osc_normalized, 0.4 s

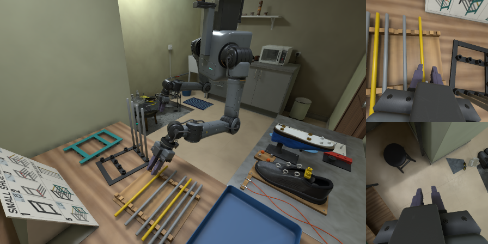R 353 -207 45, 30 0 -96, 21 -98 6, 24. L 529 446 82, 56 18 -81, 41 -91 8, 23. Base. Camera 585 985 644, -29 -81 -51, -95 32 3

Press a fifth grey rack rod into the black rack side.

[0.000, 0.000, 0.000, 0.000, 0.000, 0.000, 0.49, -0.001, 0.232, -0.067, -0.134, 0.366, 0.171, 0.51, 0.000, 0.000, 0.000]
